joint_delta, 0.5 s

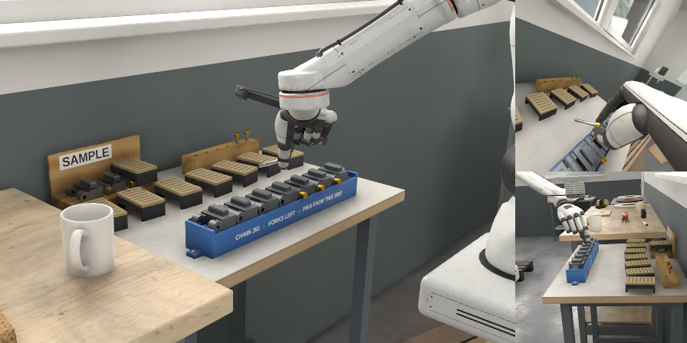R joints -39 6 120 -86 87 112, 550 122 129, 34 -18 -92, 38 -87 31, 0, tips 22 51 176, 23 81 178, 9 64 89, -15 60 79, -31 60 72. Torso joints 430. Base. Camera -285 1168 538, 63 -71 -32, -75 -66 2

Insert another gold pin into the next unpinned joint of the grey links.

R313433607598581900499t501509497i502491497m500500500r500500500l501500500 B500500500
